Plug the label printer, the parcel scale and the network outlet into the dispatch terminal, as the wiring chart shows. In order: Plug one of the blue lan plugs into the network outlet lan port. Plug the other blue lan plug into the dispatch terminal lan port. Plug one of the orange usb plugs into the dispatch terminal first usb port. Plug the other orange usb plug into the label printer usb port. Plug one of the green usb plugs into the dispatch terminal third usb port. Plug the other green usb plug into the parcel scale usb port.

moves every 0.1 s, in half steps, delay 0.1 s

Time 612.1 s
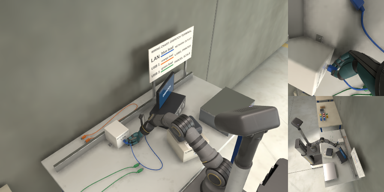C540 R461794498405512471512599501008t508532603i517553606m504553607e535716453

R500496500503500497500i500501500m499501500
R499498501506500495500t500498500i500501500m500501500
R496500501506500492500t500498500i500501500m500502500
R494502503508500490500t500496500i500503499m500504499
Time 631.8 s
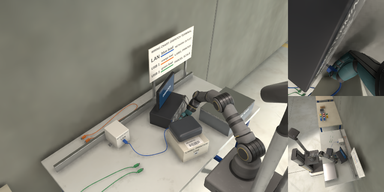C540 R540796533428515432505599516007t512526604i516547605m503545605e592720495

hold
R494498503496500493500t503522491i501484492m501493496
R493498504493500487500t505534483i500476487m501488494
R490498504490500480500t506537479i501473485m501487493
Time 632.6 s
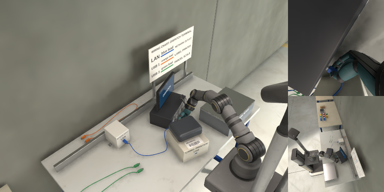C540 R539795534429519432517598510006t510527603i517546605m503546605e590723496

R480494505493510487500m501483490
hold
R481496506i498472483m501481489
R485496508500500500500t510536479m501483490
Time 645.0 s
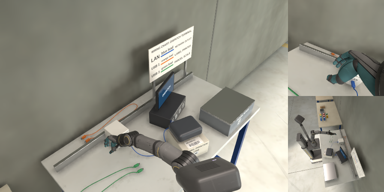C540 R441767462460591491449486585034t512516604i518563605m503563605e531707394

hold
hold
hold
hold
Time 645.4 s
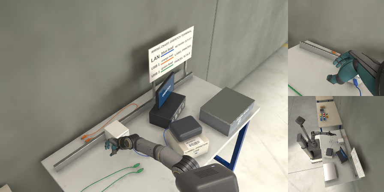C540 R441771462460591491449486585034t512516604i518563605m503563605e531715394

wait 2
B502500500
B504500500
B506500500
B507500500
B508500500
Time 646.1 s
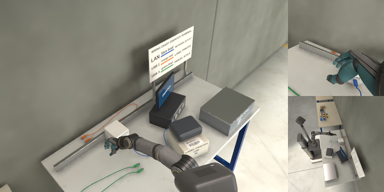C540 R440771463460591491449486585034t512516604i518563605m503563605e530714395

B509500500
B510500500
B511500500
B511500501
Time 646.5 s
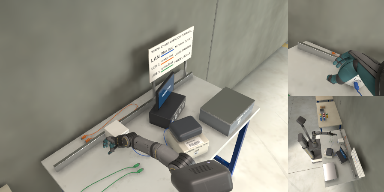C540 R438771466460591491449486585034t512516604i518563605m503563605e528714397

B511500501
B511500500
B511500500
B510500500
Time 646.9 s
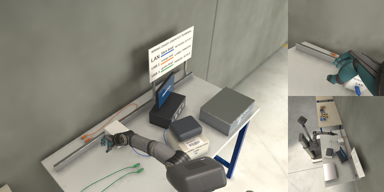C540 R435771469460591491449486585034t512516604i518563605m503563605e524714400

B509500500
B508500500
B507500500
B506500500
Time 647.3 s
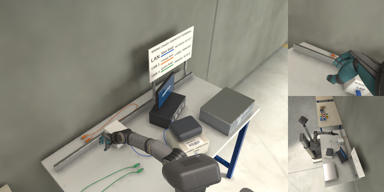C540 R432771471460591491449486585034t512516604i518563605m503563605e522714403

B504500500
hold
hold
hold
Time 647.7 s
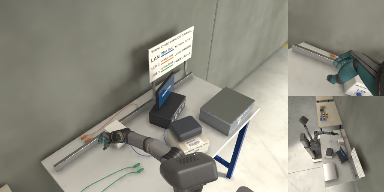C540 R431771473460591491449486585034t512516604i518563605m503563605e521715404

hold
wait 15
R482504525t500501500i500498500m500499500
R461508549t501504500i500497500
R436516581t502518496i499489498m500495499
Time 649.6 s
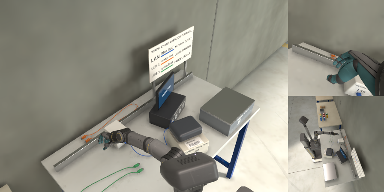C540 R430771474460591491449486585033t512516604i518562605m503563605e518715406

R420524603t500501500i500499500m500499500
R411534616501502501500t501513497i500491498m500495499
R407544623503502503500t499493502i500504501m500500501
R408552622506504503500
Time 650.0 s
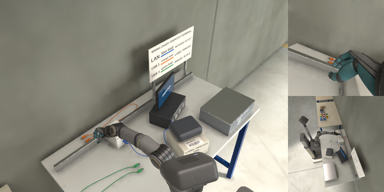C540 R419774487460591490448487585021t513525603i518556605m503560604e507722415

R413560615
R426568594506502503500
R442574572
R461572546503502503500
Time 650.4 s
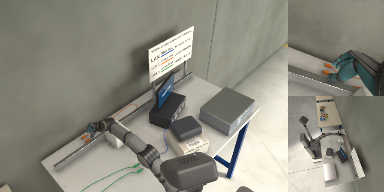C540 R404784506460591492450485585027t512519605i517559605m503560605e491747433

R476562527503502503500
R488542514
R495522507
hold
